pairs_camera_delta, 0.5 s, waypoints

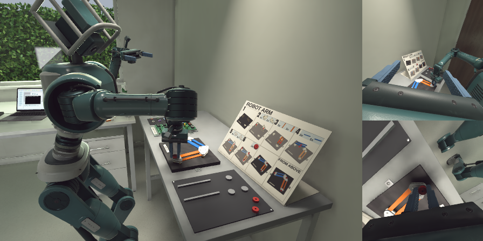R -28 155 907, -1 93 36, -100 -4 8, 20. L -207 -342 1080, 80 29 -53, -61 38 -70, 110. Base. Camera 523, 2 -93 -36

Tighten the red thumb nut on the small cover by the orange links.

R: position x=-2 y=+0 z=+0 rotation rx=-1.0 ry=+48.6 rz=+18.6 grip=-20 | L: position x=+0 y=+0 z=+0 | base forward=+0 left=+0 turn_left=+0.0
